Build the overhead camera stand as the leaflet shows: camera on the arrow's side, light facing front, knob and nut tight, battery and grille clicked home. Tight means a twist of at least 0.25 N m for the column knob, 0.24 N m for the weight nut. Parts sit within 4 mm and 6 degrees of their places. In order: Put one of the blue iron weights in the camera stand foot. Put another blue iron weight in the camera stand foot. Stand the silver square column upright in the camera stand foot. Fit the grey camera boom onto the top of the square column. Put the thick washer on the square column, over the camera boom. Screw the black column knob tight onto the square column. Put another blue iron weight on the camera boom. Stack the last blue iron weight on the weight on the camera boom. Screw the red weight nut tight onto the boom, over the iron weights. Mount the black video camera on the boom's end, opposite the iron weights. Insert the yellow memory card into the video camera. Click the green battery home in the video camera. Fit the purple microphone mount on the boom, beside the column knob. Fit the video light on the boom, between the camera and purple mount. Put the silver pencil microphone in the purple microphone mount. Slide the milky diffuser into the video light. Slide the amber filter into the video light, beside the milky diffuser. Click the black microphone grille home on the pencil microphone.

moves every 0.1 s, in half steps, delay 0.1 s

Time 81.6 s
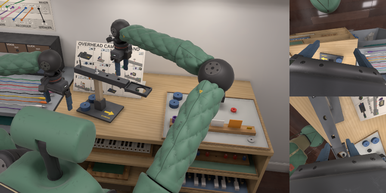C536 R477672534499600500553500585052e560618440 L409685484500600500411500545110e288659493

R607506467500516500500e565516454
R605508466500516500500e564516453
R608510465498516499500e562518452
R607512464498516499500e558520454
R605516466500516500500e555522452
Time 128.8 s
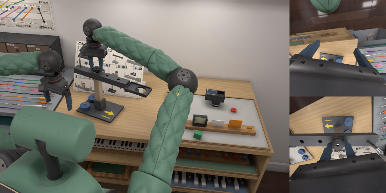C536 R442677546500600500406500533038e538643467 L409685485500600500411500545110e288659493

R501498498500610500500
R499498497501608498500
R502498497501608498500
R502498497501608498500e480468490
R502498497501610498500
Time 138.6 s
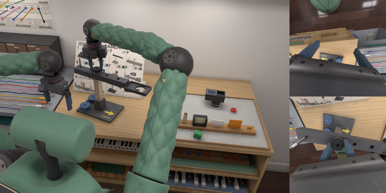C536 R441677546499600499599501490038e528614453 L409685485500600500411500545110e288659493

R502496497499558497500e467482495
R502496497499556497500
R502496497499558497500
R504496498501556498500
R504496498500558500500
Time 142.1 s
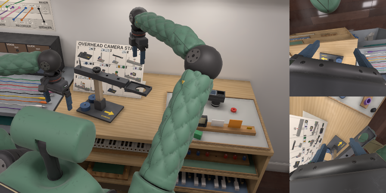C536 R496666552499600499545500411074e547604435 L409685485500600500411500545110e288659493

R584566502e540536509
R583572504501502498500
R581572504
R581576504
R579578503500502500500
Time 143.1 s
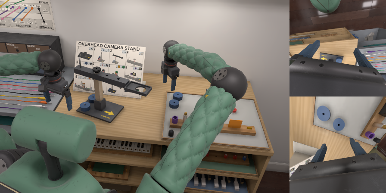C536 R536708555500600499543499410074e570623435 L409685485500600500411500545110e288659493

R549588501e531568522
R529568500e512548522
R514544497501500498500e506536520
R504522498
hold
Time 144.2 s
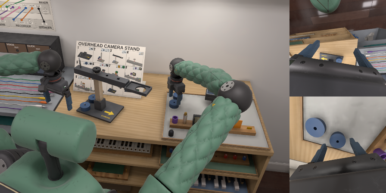C536 R545731556500600500542500409074e579638438 L409685485500600500411500545110e287659493

R500534496
R500524496
R499512497
hold
hold
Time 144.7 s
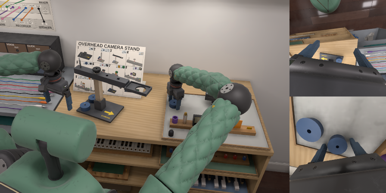C536 R544738555500600500542500409074e580641440 L409685485500600500411500545110e287659493

hold
R501496498500500500460
R501496498500500500460
R499498497500500500460
R499498497500500500490
R500494496500500500490
R500488496500500500490
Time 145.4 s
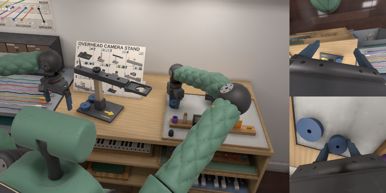C536 R544738556500600500542500409055e579641440 L409685485500600500411500545110e287659493

R498470499500496500500
R493448500500492500500
R479426499500488500500e482480505
R463410495500484500500e475472505
R446402496502480501500e470470509
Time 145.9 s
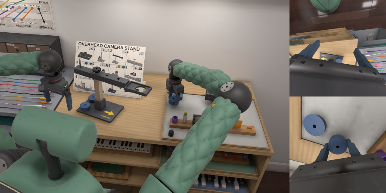C536 R542730556500600499547500412055e578638439 L409685485500600500411500545110e287659493

R435406498500476500500
R429414499500476500500
R422418499500474500500
R420420498500474500500
R416422498500472500500
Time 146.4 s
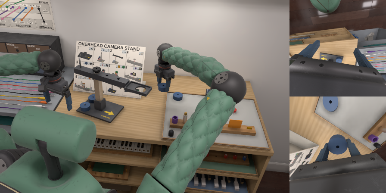C536 R526708556500600500564500423055e571628439 L409685485500600500411500545110e287659493

R417428499502474501500
R415428500502474501500e448484529
R412430500500472500500e443484530
R407430497500470500500e441488533
R408434498500472500500e442492531
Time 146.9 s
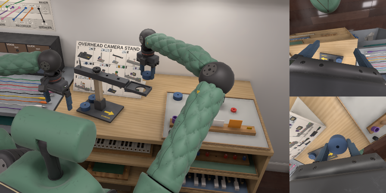C536 R503690556500600500581500441055e560621443 L409685485500600500411500545110e288659493

R408436498502472501500e441494533
R406438499502472501500e437496535
R407442497500472500500e434498536
R404442498500472500500e428498537
R404444498500472500500e427500536
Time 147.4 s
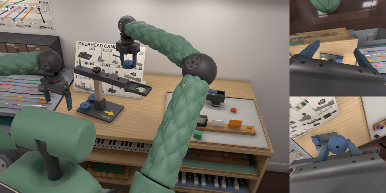C536 R478675556500600500593500464055e546617448 L409685485500600500411500545110e288659493

R404446498500474500500e424502537
R403448499502474501500e421504534
R401452498502476501500e416506534
R400454497500476500500e411510535
R395458497500476500500e406512535
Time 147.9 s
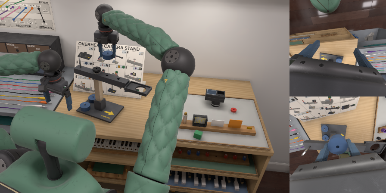C536 R453662557500600500599500487055e528614454 L409685485500600500411500545110e288659493

R394466498500476500500e403514533
R398478499502480501500e406518532
R401492498502484501500e410524532
R421508497502490501500e427528529
R454522497500496500500e453526525
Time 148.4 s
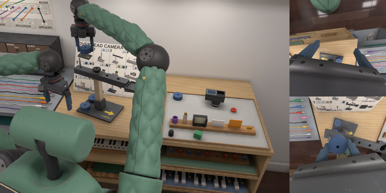C536 R426656557500600500600500506055e507615459 L409685485500600500411500545110e288658493

R483522496e476524518
R498510496e484518514
hold
hold
hold
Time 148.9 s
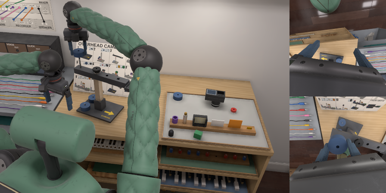C536 R419661557500600500600500508055e503617461 L409685485500600500411500545110e288658493

R500502496
R500508496
R502510497
R502506497
R502504497
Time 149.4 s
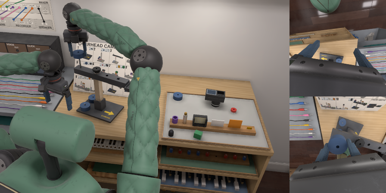C536 R419663557500600500600500508055e503618461 L409685485500600500411500545110e288658493

R500504496
R500504496
R500504496
hold
R502496497
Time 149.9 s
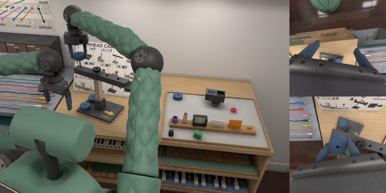C536 R419665557500600500600500508055e504619462 L409685485500600500411500545110e288658493

hold
hold
R500508496
R500524496
R501534498
R501534498501500503500
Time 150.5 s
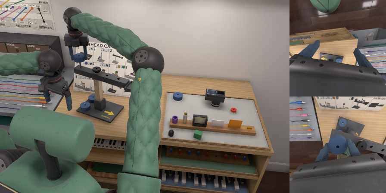C536 R419669557500600500600500508055e505620462 L409685484500600500411500545110e288658493

R500536496
R500532496
R500522496
R500514496
hold
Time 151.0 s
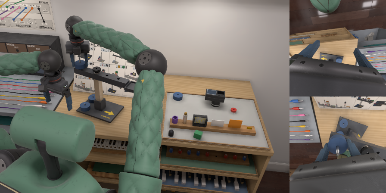C536 R419678557499600500600501508055e507623464 L409685485500600500411500545110e288658493

hold
hold
R501498498500500500511
hold
hold
hold
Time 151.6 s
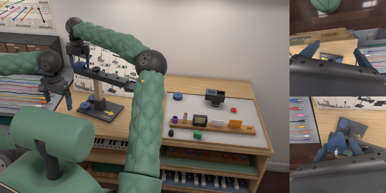C536 R419679557499600500600501508066e507623465 L409685485500600500411500545110e288658493

R500488496
R502468497
R502442497
R505420496
R512402496500498500500e468482491
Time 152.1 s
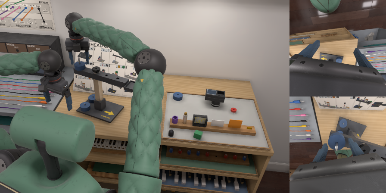C536 R419672557499600500600501508066e507622464 L409685485500600500411500545110e288658493

R523394498
R538392501
R556400503
R577416507500498500500
R594442509
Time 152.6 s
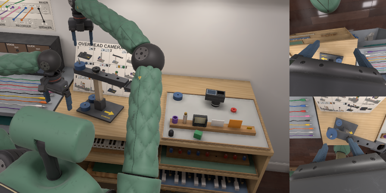C536 R428646558499600500600501509066e505614459 L409685485500600500411500545110e288658493

R608468510500498500500
R614490512
R612510511501498498500
R608522510e557520501
R606532509500498500500e556522503
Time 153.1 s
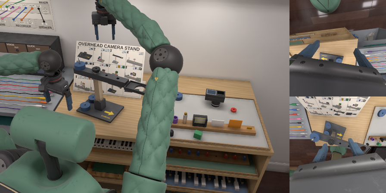C536 R456642562499600500599501511066e520614456 L409685485500600500411500545110e288659493

R603540510500498500500
R605548511
R601552510500498500500
R599554509
R597558508501498498500
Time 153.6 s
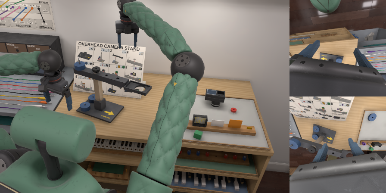C536 R483655565499600500599501512066e538619453 L409685485500600500411500545110e288659493

R596560507501498498500
R593564507500498500500
R593566507500498500500
R589568510500498500500e536544507
R587570509500498500500
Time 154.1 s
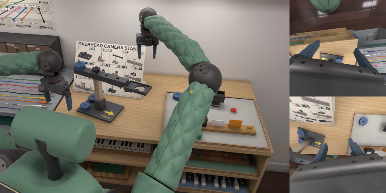C536 R507672568499600500599501514066e555628451 L409685485500600500411500545110e288659493

R586570508
R586574508501498498500
R584576507
R579576506500498500500
R577580507500498500500
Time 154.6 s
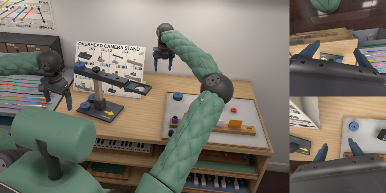C536 R529692571500600500599500516066e566638450 L409685485500600500411500545110e288659493

R577584507
R572584506e517554514
R566588505500498500500
R556586505
R541576503
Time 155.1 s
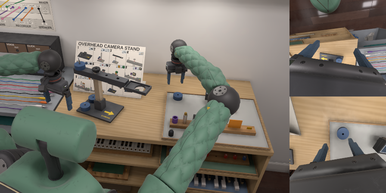C536 R547715574500600499598501517066e574651449 L409685485500600500411500545110e287659493

R526558500
R511534498
R504512498
hold
hold
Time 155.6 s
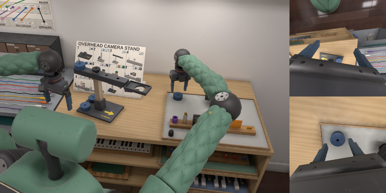C536 R552726574500600500598500517066e577658450 L409685484500600500411500545110e287659493

hold
R500514496500500500508
R500532493
R500544493
R500542496
R500536496
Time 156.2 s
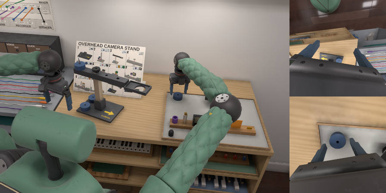C536 R552733574500600500598500517074e579662450 L409685485500600500411500545110e287659493

R500526496
R500512496
R499500497
hold
hold
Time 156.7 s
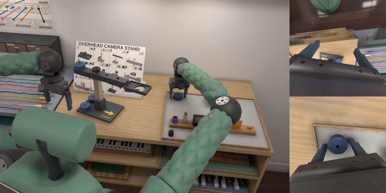C536 R552738574500600500598500517074e579664451 L409685485500600500411500545110e287659493

R501496498500500500460
R501496498500500500460
R499498497500500500460
R500498496500500500460
R500496496501500498490e488504511
R500490496501500498490e488502511
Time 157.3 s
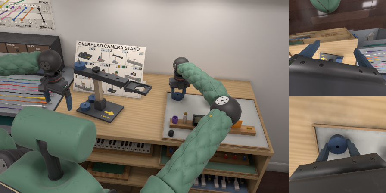C536 R552738574500600499598500517053e579664451 L409685485500600500411500545110e287659493

R499478497500500500490e486500510
R495456497
R484434495
R465412492
R446402491500502500500
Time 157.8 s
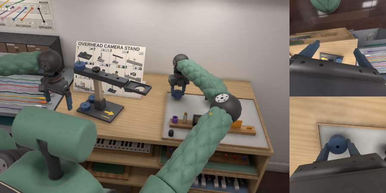C536 R550732573500600499598500517053e578659450 L409685485500600500411500545110e287659493

R433404490
R424410489500502500500
R418414487500502500500e457460515
R416416486e453460517
R412422486500502500500e450464518
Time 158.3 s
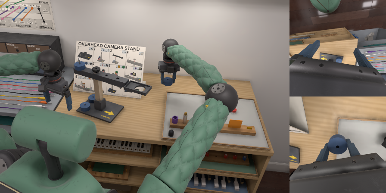C536 R533709571500600500599500516053e572647450 L409685485500600500411500545110e287659493

R412428486
R409428486500504500500
R407430485
R407432485
R405434484502502501500
